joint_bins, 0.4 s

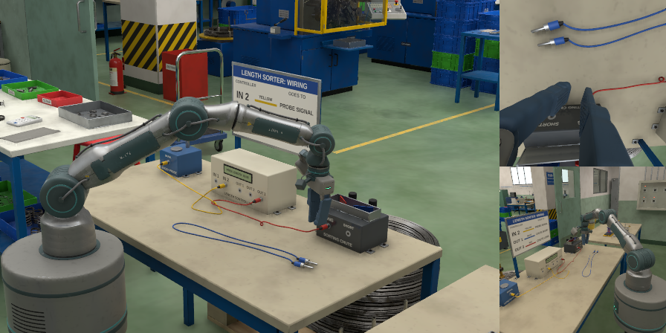R joints 61 54 52 5 75 -23, 400 -619 918, 6 6 -100, 63 77 8, 22. Torso joints 103. Base. Camera -1452 -1263 1735, 86 40 -32, 42 -91 1

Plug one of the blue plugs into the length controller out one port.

157 106 176 162 94 192 61 128 128 128 128
